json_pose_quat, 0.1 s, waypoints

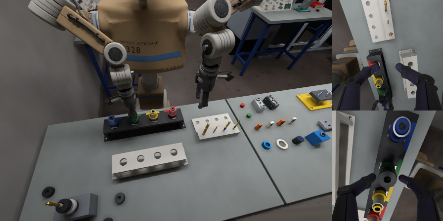R 367 -79 155, 0 0 -100, -94 -35 0, 48, tips 0 -33 146, 0 32 146. L 417 210 291, 0 0 -100, 100 -3 0, 33, tips 0 25 146, 0 -25 147. Base. Camera 784 42 738, -59 6 -81, 7 100 2
{"right": {"position": [0.367, -0.079, 0.155], "rotation": [0.000, -0.821, 0.571, 0.000], "gripper": 0.048, "thumb": [0.000, -0.033, 0.146], "index": [0.000, 0.032, 0.146]}, "left": {"position": [0.417, 0.210, 0.291], "rotation": [0.001, 0.717, 0.697, 0.001], "gripper": 0.033, "thumb": [0.000, 0.025, 0.146], "index": [0.000, -0.025, 0.147]}, "base": [0.000, 0.000, 0.000]}

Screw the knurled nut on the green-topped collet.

{"right": {"position": [0.367, -0.078, 0.155], "rotation": [-0.001, -0.931, 0.364, 0.000]}, "left": {"rotation": [0.000, 0.716, 0.698, 0.000], "thumb": [0.000, 0.026, 0.146], "index": [0.000, -0.026, 0.147]}}
